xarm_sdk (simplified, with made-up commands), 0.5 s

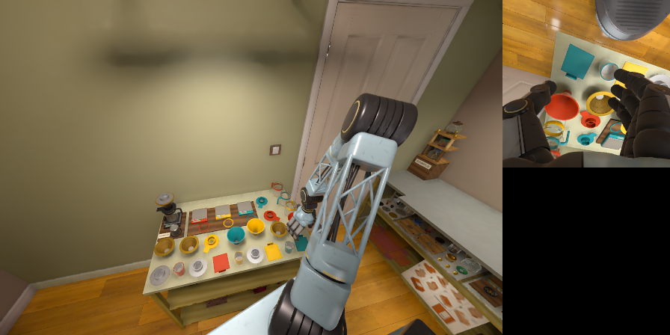R 399 -358 157, 0 0 -100, 1 100 0, 100, tips 0 -67 176, 30 57 178, 0 57 178, -30 57 178. Base. Camera 18 162 1000, 73 -38 -58, -46 -89 0
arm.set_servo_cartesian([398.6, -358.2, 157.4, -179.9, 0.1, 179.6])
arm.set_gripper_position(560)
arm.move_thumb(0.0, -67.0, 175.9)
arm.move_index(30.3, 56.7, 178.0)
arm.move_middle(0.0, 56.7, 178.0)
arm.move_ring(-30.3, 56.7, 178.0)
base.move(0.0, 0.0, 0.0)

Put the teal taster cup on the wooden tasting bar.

arm.set_servo_cartesian([395.7, -289.7, 89.1, -179.9, 0.1, 179.4])
arm.set_gripper_position(397)
arm.move_thumb(0.0, -49.7, 176.0)
arm.move_index(30.3, 43.3, 178.0)
arm.move_middle(0.0, 43.3, 178.0)
arm.move_ring(-30.3, 43.3, 178.0)
base.move(0.1, 0.0, 0.0)
